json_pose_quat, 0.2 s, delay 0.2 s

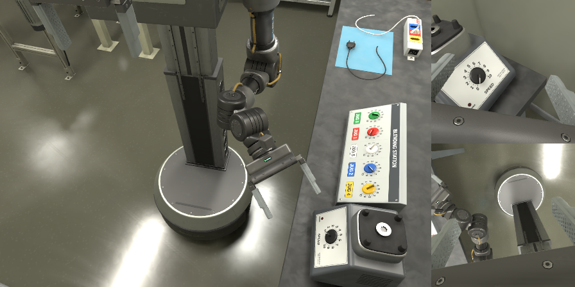R 449 82 1411, 0 0 -100, 0 -100 0, 110. L 454 416 1030, 72 61 -33, 49 -79 -37, 110. Camera 791 366 1682, -57 -20 -80, -24 97 -7
{"right": {"position": [0.449, 0.082, 1.411], "rotation": [0.000, 1.000, 0.000, 0.000], "gripper": 0.110}, "left": {"position": [0.454, 0.416, 1.030], "rotation": [0.302, -0.805, -0.121, -0.495], "gripper": 0.110}}

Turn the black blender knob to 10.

{"right": {"position": [0.450, 0.082, 1.411]}, "left": {"position": [0.465, 0.440, 1.008], "rotation": [0.338, -0.825, -0.157, -0.426], "gripper": 0.055}}
